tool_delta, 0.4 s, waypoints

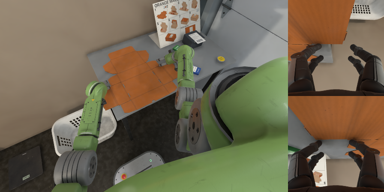R 148 689 703, -31 76 57, -88 0 -48, 70, tips 18 -44 147, 18 42 147, -18 44 146, -18 -43 146. L -289 690 461, -30 76 57, -88 1 -48, 74, tips 18 44 147, 18 -46 146, -18 -44 147, -18 44 147. Base. Camera 1516, 0 86 51, 100 0 0

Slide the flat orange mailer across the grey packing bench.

R538550473500501500505t500500500i500504500m500500500r500500500 L536551473499501501497t500500500i500503500m500500500r500500500 B500500500
